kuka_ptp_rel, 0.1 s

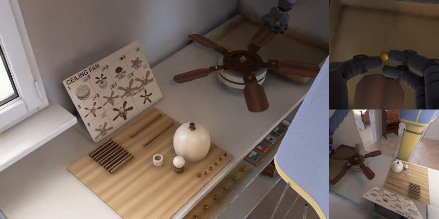R joints 80 43 -122 43 -31 3 -100, 1026 -753 905, 45 -22 -87, -84 -44 -33, 4, tips 0 -15 160, 15 15 161, -15 7 158. Torso joints 916. Base. Camera -250 747 1996, 64 -39 -66, -55 -84 -3

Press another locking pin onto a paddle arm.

PTP_REL {A1 0.16, A2 0.20, A3 0.01, A4 0.52, A5 -0.07, A6 -0.30, A7 0.07}
GRIP(0.0)
